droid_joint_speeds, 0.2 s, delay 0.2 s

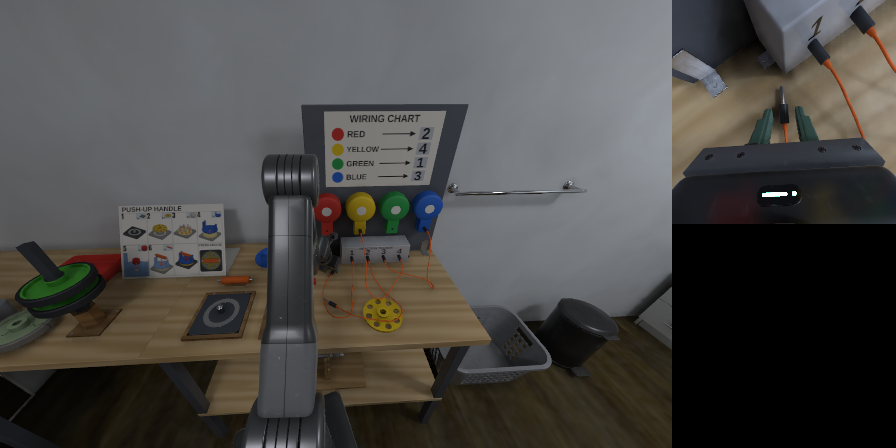R joints 19 47 102 -75 15 100, 582 -254 831, 33 -38 -87, -75 -67 1, 32. Torso joints 420. Base. Camera -83 -31 1484, 80 -29 -53, -34 -94 0

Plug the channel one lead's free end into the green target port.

[0.02, 0.03, 0.01, -0.16, -0.02, 0.15, 0.71, 0.000, 0.000, 0.000, 0.00]
